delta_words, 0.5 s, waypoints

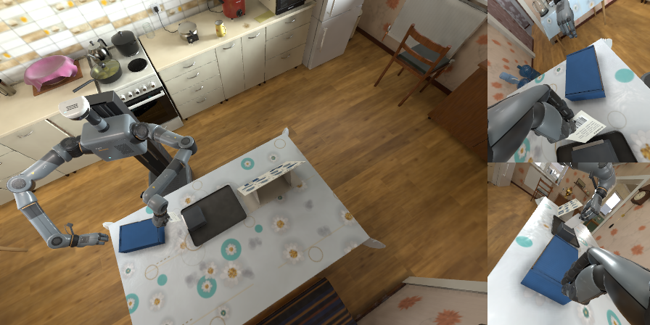R -908 1252 145, 16 99 2, 98 -16 11, 0, tips 17 40 123, 24 52 125, 6 50 124, -13 41 61. L -522 1184 246, 21 96 18, 69 -28 66, 0, tips 17 -40 123, 24 -51 125, 6 -52 123, -13 -42 57. Base. Camera 1403, -6 89 44, 100 7 0

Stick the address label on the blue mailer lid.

R right 6 down 3 away 6 cw 3 tipright 5 open 1t501503500i500498499m500500499r500500500 L left 84 near 6 ccw 21 open 1t502487495i499507497m500504498r500501500 B500500500
